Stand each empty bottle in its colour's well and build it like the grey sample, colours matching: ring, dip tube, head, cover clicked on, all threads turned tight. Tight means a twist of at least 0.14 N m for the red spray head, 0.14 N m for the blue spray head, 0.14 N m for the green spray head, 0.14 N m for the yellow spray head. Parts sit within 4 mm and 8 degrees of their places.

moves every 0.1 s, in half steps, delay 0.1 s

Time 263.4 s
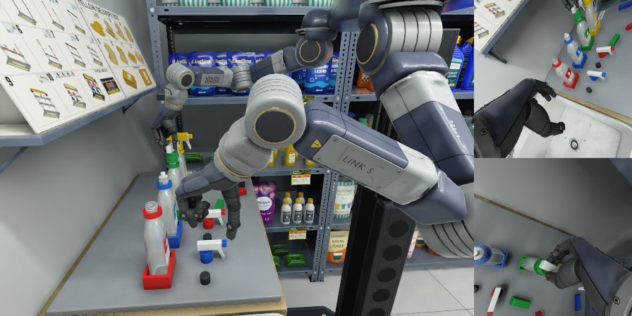C521 R440570457525596491410527533014t514531624i523559625m506561625r490541557l479541553e503519514 L487567340500600500584500445057t515489625i524417626m506417626r490460566l479461559e575552320

R506500502501580498500
R504500502501552498500
Rr500501499
hold
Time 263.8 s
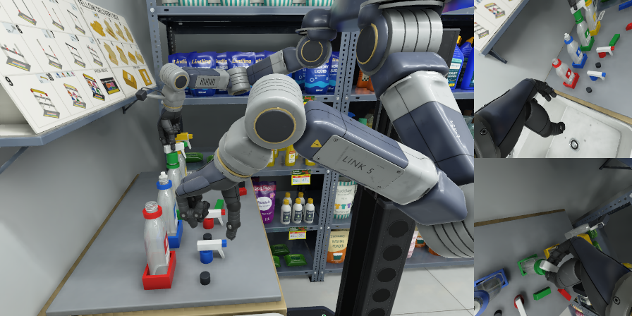C521 R440570457516596479443527577014t514531624i523559625m506561625r490542557l478542551e499521507 L487567340500600500584500445057t515489625i524417626m506417626r490460566l479461559e575552320

hold
R504498502t503517495i499492498m500492497
R504496502t500503499i500499499m500498499
R502494501t500499500i500501500m500501500
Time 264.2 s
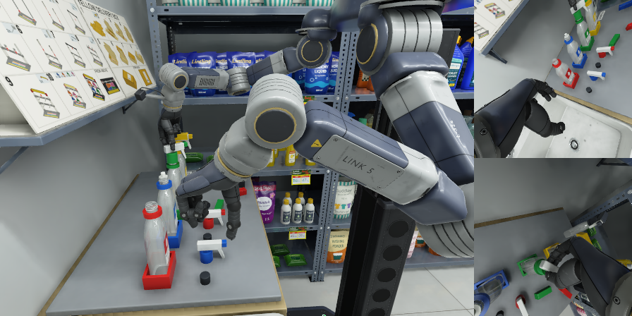C521 R441570457516596478444527578014t514531624i523560625m506561625r490543556l478542551e499521506 L487567340500600500584500445057t515489625i524417626m506417626r490460566l479461559e575552320

R502492501t500498500i500502500m500502500e496490500
R502480501t500497500i500503500m500503500e495484502
R502468501500496500500t500495500i500506500m500506500r500499502l500499501
R502466501500476500500t501491500i500510500m500509500l500499503
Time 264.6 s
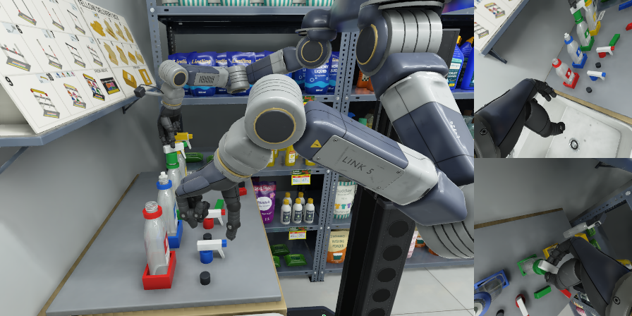C521 R440567457516596478443527578021t514528625i523563625m506564625r490542556l478542551e499519507 L487567340500600500584500445057t515489625i524417626m506417626r490460566l479461559e575552320

R502470501500452500500t501494500r500498506l500499503
R500482500498426499500i501505500r500499504l501499506e513484532
R501494498498408499500i501502500l500500504e517488536
R501498498500400500500r500500502l500500503
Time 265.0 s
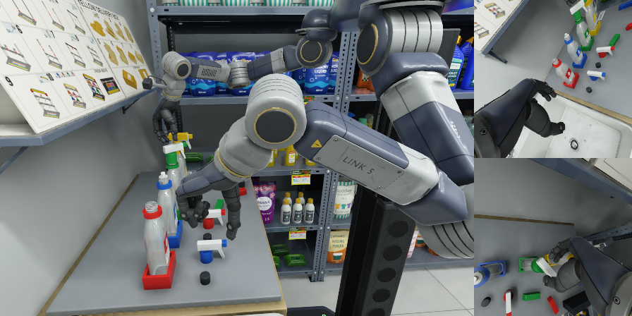C521 R440562457525596487416528547036t515521625i523572625m506572625r490540561l478540556e500516511 L487567340500600500584500445057t515489625i524417626m506417626r490460566l479461559e575552320

R503500497500398500500r500500502l500500502
R503500497499396502500r500500502e515500522
R503500497499396502500r500500502
R503498497500398500500r500500502
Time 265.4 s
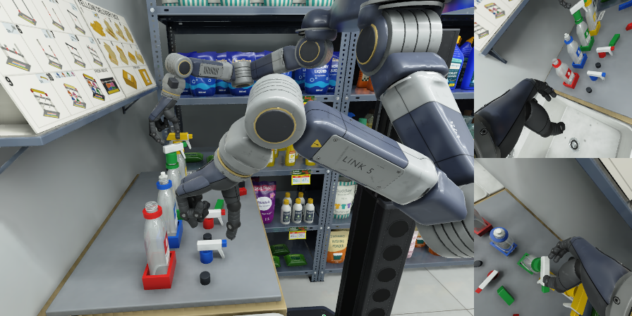C521 R440562457527596508407528475037t515521625i524572625m506572625r490540564l478540558e504515517 L487567340500600500584500445057t515489625i524417626m506417626r490460566l479461559e575552320

R505498498500398500500r500500502l501499501e496500494
R505500498500396500500
R507500499500396500500
R507500499500396500500e480494472
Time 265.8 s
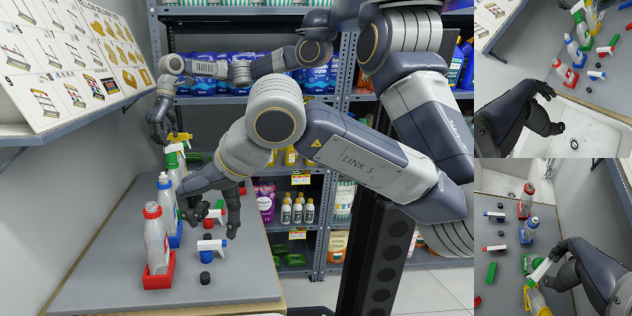C521 R440562457514596524451528417037t515521625i524572625m506572625r490540566l479539559e503515517 L487567340500600500584500445057t515489625i524417626m506417626r490460566l479461559e575551320

R506498501499396502500
R506498501499396502500
R507498503500398500500e472480458
R507498503500408500500e474476460
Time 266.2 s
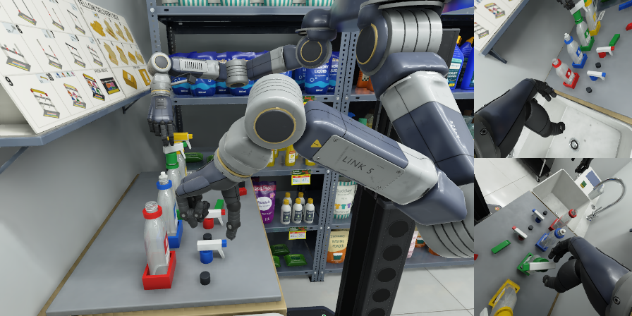C521 R441562457493596526524527407037t515521625i524572625m506572625r490540566l479539560e499514510 L487567340500600500584500445057t515489625i524417626m506417626r490460566l479461559e575552320

R506498502500424500500
R504500502500454500500
hold
hold
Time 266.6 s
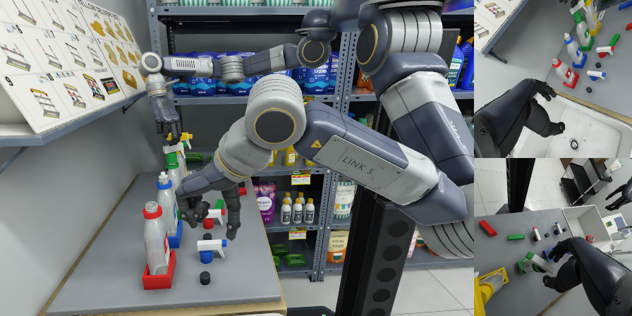C521 R441562456482596520563527427037t515521625i524572625m506572625r490540566l479539560e495510503 L487567340500600500584500445057t515489625i524417626m506417626r490460566l479461559e575552320

R503498503
hold
hold
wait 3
R503516499t500506500i500495500m500495500
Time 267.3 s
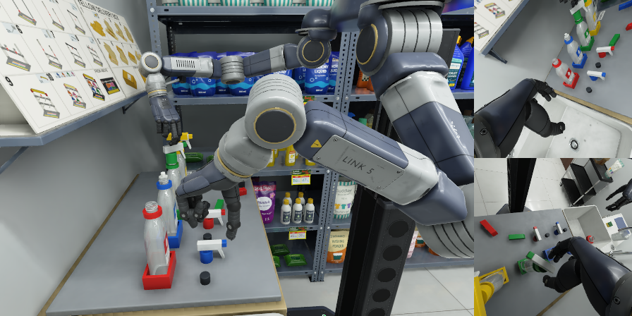C521 R441562457482596521563527427037t515521625i524572625m506572625r490540566l479539560e494510503 L487567340500600500584500445057t515489625i524417626m506417626r490460566l479461559e575552320

R503532497502500501500
R503534497t500505500m500495500
R503526499t500505500i500495500m500495500
R502516501t500505500m500495500
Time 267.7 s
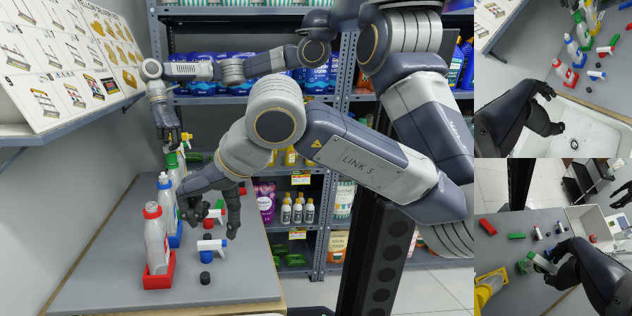C521 R441567456482596522563528427026t515526625i524568625m506568625r490540566l479539559e495513502 L487567340500600500584500445057t515489625i524417626m506417626r490460566l479461559e575552320

R502508501499504502500t500505500i500495500m500495500
R502502501499524502500t500505500i500495500m500495500
R501498503500550500500t500500499i500495500m500499500e511506520
R499500502500574500500t500500499i500495500m500500499
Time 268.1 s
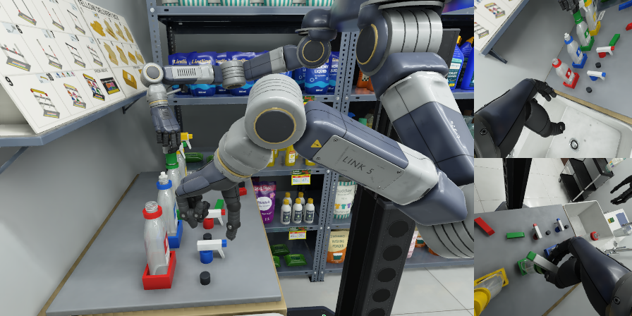C521 R441570456483596523557528423017t515530625i524562625m506563626r490540566l479539559e495515503 L487567340500600500584500445057t515489625i524417626m506417626r490460566l479461559e575552320

R499500502499592502500t501507498i499498499m500496498e523514538
R499500502499602502500t503519495i499495498m499491497r500500498l500500498
R498500504500604500500t504529490i498491496m499486495r500500497
R499498502498604499500t504530488i498488495m499485493l501500497e521506531
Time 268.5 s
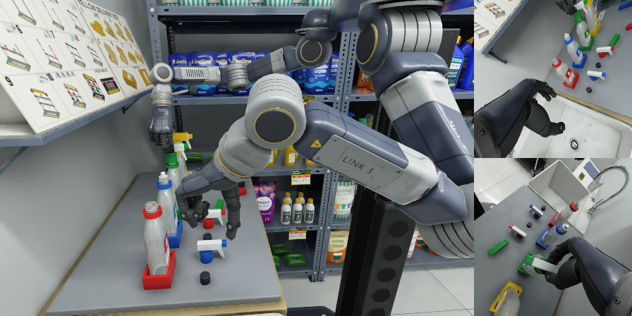C521 R440570456500596529498529404016t514530624i524560625m506562625r490540565l479539559e500518511 L487567340500600500584500445057t515489625i524417626m506417626r490460566l479461559e575552320

R499498502499604502500r500500497
R498498504500604500500m499484493r500500497l501501497
R500500504500602500500t504528489
R502500505500602500500i498487495r500500497l500500498e500500500
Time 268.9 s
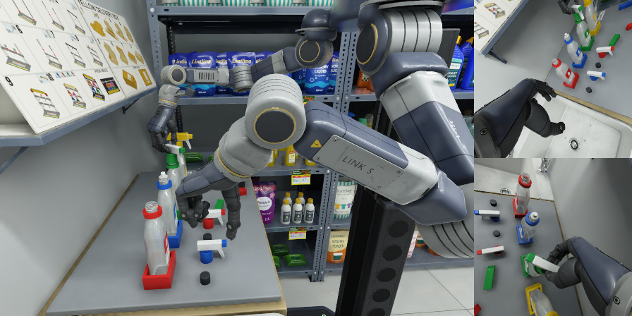C521 R440570456520596520431528433014t514532624i524560625m506562625r490540561l479539556e505519517 L487567340500600500584500445057t515489625i524417626m506417626r490460566l479461559e575552320

R503500503500604500500l500500498
R501498503500604500500m500485493r500501497l500500498e487498484
R503498503498604499500
R503500503500604500500t503528488l500501498
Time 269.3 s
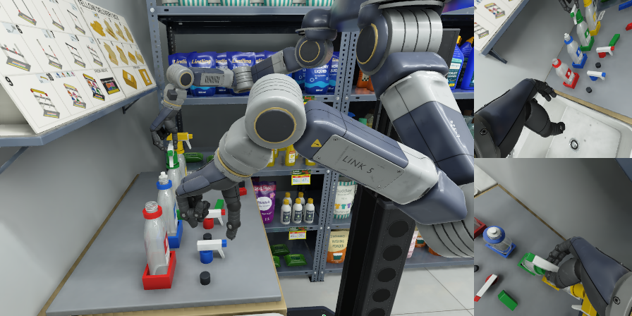C521 R440570456527596500404527500014t515532624i524560625m506562625r490540558l479540553e504520516 L487567340500600500584500445057t515489625i524417626m506417626r490460566l479461559e575552320

R505500504500602500500e478506460
R506498502498592499500r499501499
R506498502498578499500e481502463
R504500502501546498500
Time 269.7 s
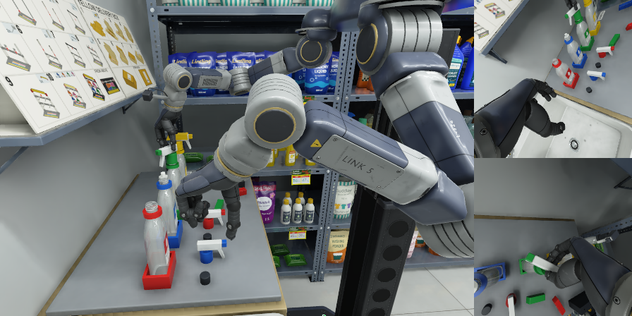C521 R440570457520596481429527565013t515532624i524560625m506562625r490541557l479541551e501522509 L487567340500600500584500445057t515489625i524417626m506417626r490460566l479461559e575552320

R502500501500516500500r500502499l500501500
hold
R504498502
Rt501522492i498490496m499489495
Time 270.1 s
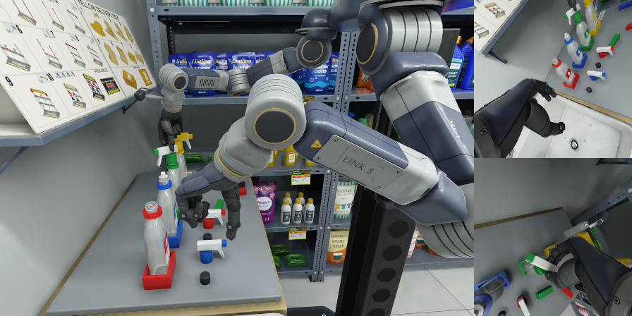C521 R440571456515596478444527579013t515532624i524560625m506562625r490543556l478542551e499522506 L487567340500600500584500445057t515489625i524417626m506417626r490460566l479461559e575552320

Rt500507498i499497499m500496499r500499500
R502496501t500499500i500501500m500501500
R502494501t500498500i500502500m500502500
R502490501t500497500i500503500m500503500
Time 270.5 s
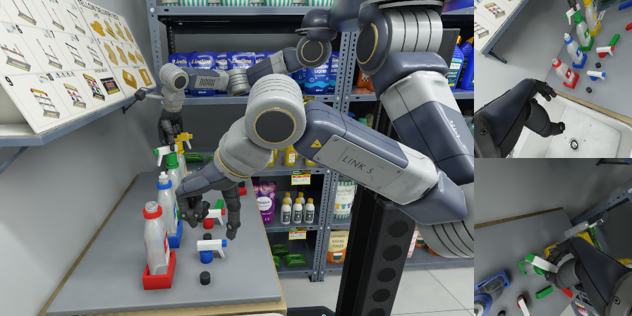C521 R440570456516596478444527578017t515530624i524561625m507563626r490543556l478542551e499522506 L487567340500600500584500445057t515489625i524417626m506417626r490460566l479461559e575552320

R504480502t500497500i500504500m500504500
R504470502500496500500t500491500i500510500m500509500r500499504l501498503
R502466501500476500500l500499502
R500470500500452500500t500495500r500499507l500498505
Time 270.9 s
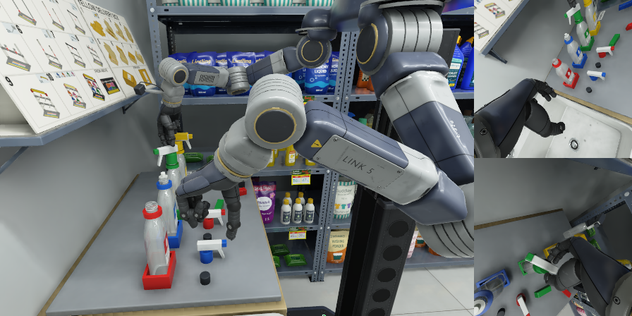C521 R440566456516596478441527576030t515524624i524569625m506570626r490542558l478540553e499520506 L487567340500600500584500445057t515489625i524417626m506417626r490460566l479461559e575552320

R500482500500426500500r500499505e509482530
R501494498500408500500r500499505e516486538
R501498498500400500500r500500502l501500502
R501498498500396500500r500500502
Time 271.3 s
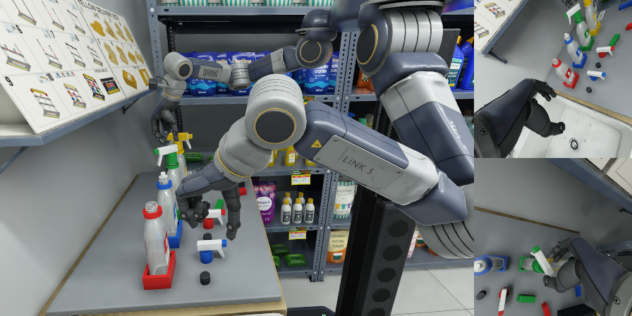C521 R440563456526596491409527531037t515521624i524572625m506573626r490540565l478539557e501517512 L487567340500600500584500445057t515489625i524417626m506417626r490460566l479461559e575552320

R503500497500396500500l501500502e513498521
R503500497500398500500l500500502
R503498497500398500500
R505498498500396500500e497496497
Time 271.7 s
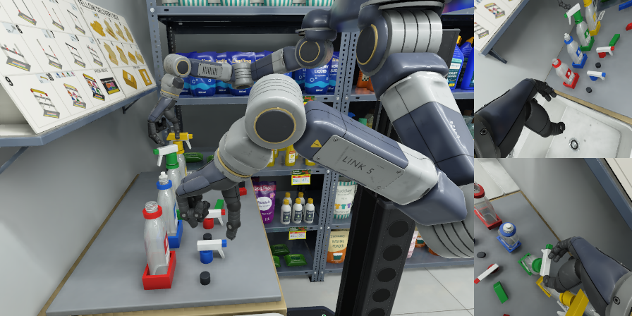C521 R440562456525596512414528458037t515521624i524572625m506573626r490540566l479539559e504516517 L487567340500600500584500445057t515489625i524417626m506417626r490460566l479461559e575552320

R505500498500396500500
R506498501500398500500
R507500499499396502500
R506500501499396502500e475486467
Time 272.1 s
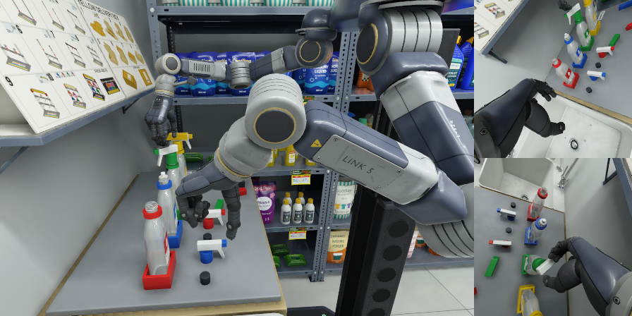C521 R441562456510596526468528410037t515521624i524572625m506573626r490540566l479539559e502516515 L487567340500600500584500445057t515489625i524417626m506417626r490460566l479461559e575552320

R506498501500396500500
R508498501500398500500
R507498503500408500500
R506500502500424500500
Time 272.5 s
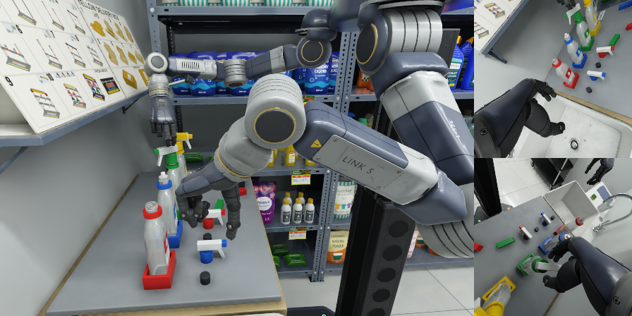C521 R441562456489596525539528412037t515521624i524572625m506573626r490540566l479539559e497513507 L487567340500600500584500445057t515489625i524417626m506417626r490460566l479461559e575552320

R504500502500454500500e488486477
hold
hold
hold
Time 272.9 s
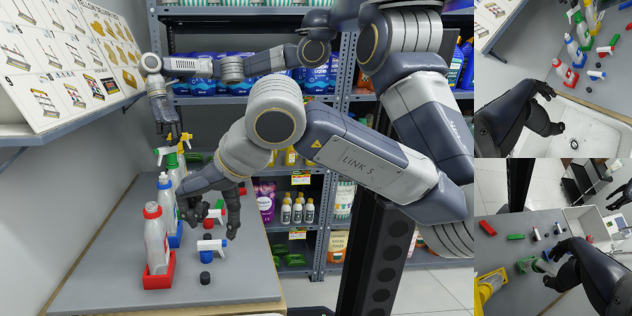C521 R441563456482596521562528427037t515521624i524572625m506573626r490540566l479539559e494511503 L487567340500600500584500445057t515489625i524417626m506417626r490460566l479461559e575552320

R503516503t500505500i500496500m500494499
R503534503501498503500
R503536503t500505500i500496500m500494500
R503526503500500500500t500505500i500496500m500495500
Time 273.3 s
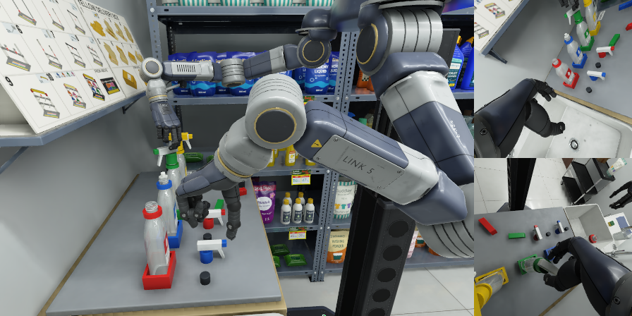C521 R441567456481596521563528427028t515525624i524569625m506568625r490540566l479539559e495513503 L487567340500600500584500445057t515489625i524417626m506417626r490460566l479461559e575552320

R502516501t500504500i500496500m500495500
R502508501500504500500t500504500i500496500m500495500
R502502501500524500500t500504500i500496500m500495500
R502500501500548500500t500499500i500496500m500495500e511506520
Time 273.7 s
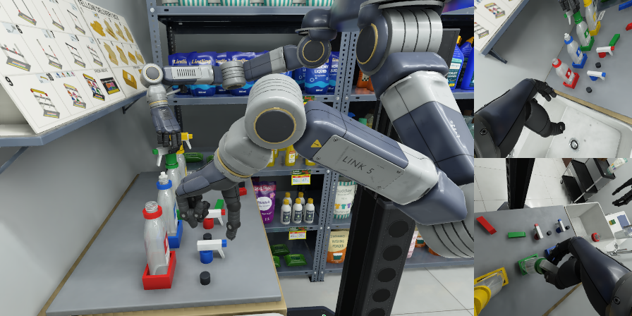C521 R441570456482596522560528425019t515529625i524564625m506563625r490540566l479539559e495515502 L487567340500600500584500445057t515489625i524417626m506417626r490460566l479461559e575552320

R500500500499574502500t500499500i500496501m500500499
R499500502499594502500i500496500m500501499
R498500504500602500500i500495500e527516538
R498500504500602500500i500494500
